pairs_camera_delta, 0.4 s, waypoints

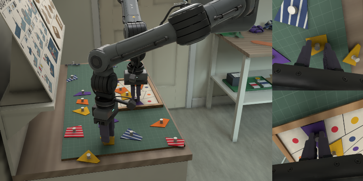R -2 32 1308, 1 90 44, -100 3 -5, 11. L -99 158 1071, 1 90 44, -34 42 -84, 30. Base. Camera 1499, -1 -90 -44

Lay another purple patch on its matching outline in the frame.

R: position x=-1 y=+2 z=+0 grip=-11 | L: position x=+0 y=+2 z=+1
